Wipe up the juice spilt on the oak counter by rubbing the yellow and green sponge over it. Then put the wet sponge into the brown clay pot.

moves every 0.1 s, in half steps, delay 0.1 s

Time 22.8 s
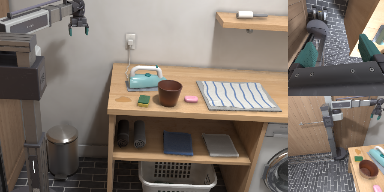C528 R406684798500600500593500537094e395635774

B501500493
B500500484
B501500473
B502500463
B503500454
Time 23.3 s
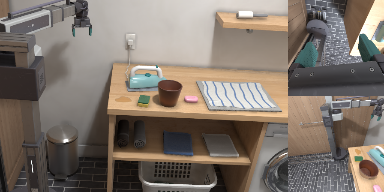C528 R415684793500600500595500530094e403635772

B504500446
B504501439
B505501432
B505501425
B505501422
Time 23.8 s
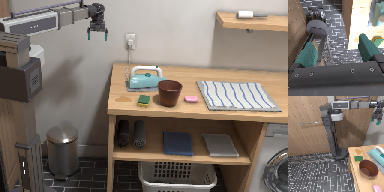C528 R441684779500600500599500511094e422635761

B505501417
B505502415
B505503415
B505502414
B505502416
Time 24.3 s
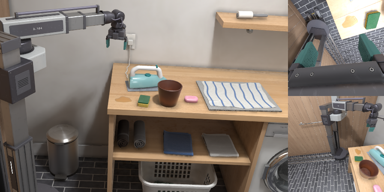C528 R473684747500600500598500481094e450635737

B504503419
B504503424
B503503428
B503503435
B503503441
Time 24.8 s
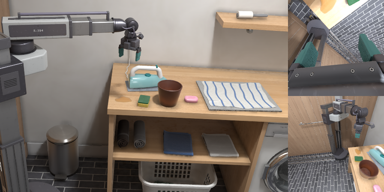C528 R493684707500600500588500453094e469635701

B502502450
B501502459
B501501468
B501501478
B500501488
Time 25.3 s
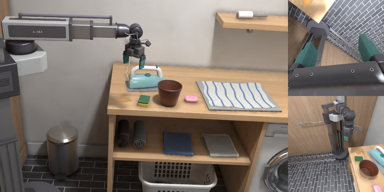C528 R498684688500600500581500442094e473635686

hold
hold
hold
hold
hold
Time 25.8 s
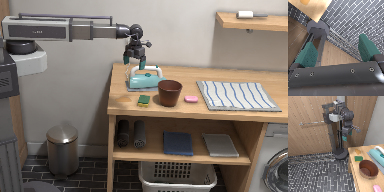C528 R498684686500600500580500441094e473635684

hold
R500502500
R500508500e500508500
R500518500e500518500
R500530500e500530500
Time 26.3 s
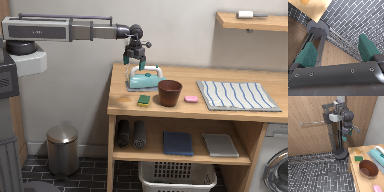C528 R498685686500600500580500441094e473635684

R500542500e500540500
R500550500e500546500
R500558500e500550500
R500562500e500550500
R500562500e500550500
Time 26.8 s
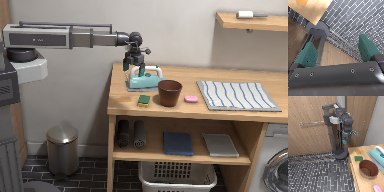C528 R498695686500600500580500441094e473645684

R500564500e500550500
R500562500e500550500
R500562500e500550500
R500564500e500550500
R500564500e500550500
